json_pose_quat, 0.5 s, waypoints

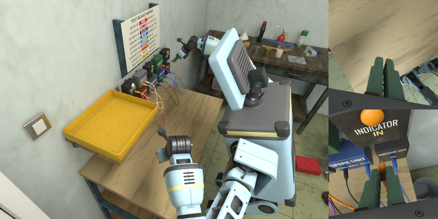R 684 -494 293, 63 1 -78, 2 -100 0, 10. L 352 299 276, 34 -28 -90, -64 -77 0, 4. Base. Camera 143 738 981, 34 -67 -66, -89 -46 1
{"right": {"position": [0.684, -0.494, 0.293], "rotation": [0.002, -0.943, -0.012, -0.331], "gripper": 0.010}, "left": {"position": [0.352, 0.299, 0.276], "rotation": [0.076, 0.916, -0.332, 0.214], "gripper": 0.004}, "base": [0.000, 0.000, 0.000]}

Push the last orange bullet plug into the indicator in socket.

{"right": {"position": [0.713, -0.501, 0.296], "rotation": [0.003, -0.945, -0.012, -0.326], "gripper": 0.000}, "left": {"gripper": 0.007}, "base": [0.000, 0.000, 0.001]}
